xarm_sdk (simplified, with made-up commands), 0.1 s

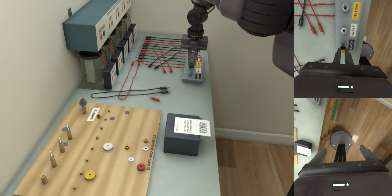R 300 -68 323, 0 0 -100, 0 -100 0, 110. L 563 113 92, 0 0 -100, -51 -86 0, 12. Base. Camera -377 631 635, 78 -25 -58, -30 -95 1
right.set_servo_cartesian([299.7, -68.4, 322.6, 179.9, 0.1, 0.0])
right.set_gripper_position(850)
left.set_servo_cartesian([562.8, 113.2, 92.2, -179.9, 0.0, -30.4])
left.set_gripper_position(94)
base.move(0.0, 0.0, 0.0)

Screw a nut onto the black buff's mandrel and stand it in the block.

right.set_servo_cartesian([300.1, -68.6, 322.5, 179.9, 0.0, 0.0])
left.set_servo_cartesian([563.2, 113.0, 94.3, -179.9, -0.4, -27.1])
left.set_gripper_position(0)
base.move(0.1, 0.0, 0.0)
